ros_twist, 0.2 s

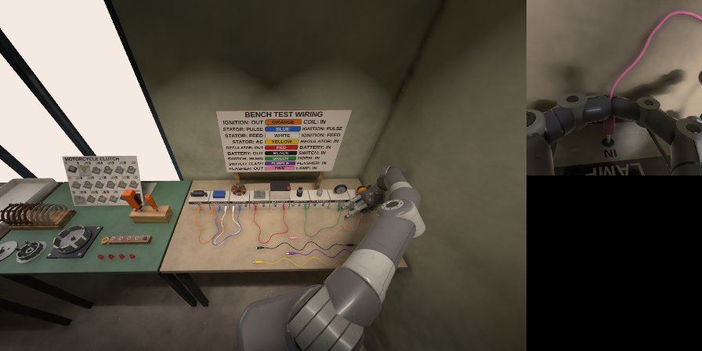R 514 -550 34, -1 20 -98, 16 97 19, 0, tips 0 -15 159, 30 95 176, 0 6 161, -30 95 176. Base. Camera 21 137 907, 71 -17 -68, -23 -97 0

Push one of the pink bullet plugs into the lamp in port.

twist: {linear: {x: 0.027, y: -0.009, z: 0.000}, angular: {x: -0.02, y: -0.13, z: 0.05}}
gripper: {position: 0.000}
thumb: {thumb_x: 0.000, thumb_y: 0.000, thumb_z: 0.000}
index: {index_x: 0.000, index_y: 0.000, index_z: 0.000}
middle: {middle_x: 0.000, middle_y: 0.000, middle_z: 0.000}
ring: {ring_x: 0.000, ring_y: 0.000, ring_z: 0.000}
cmd_vel: {linear: {x: 0.000, y: 0.000}, angular: {z: 0.00}}
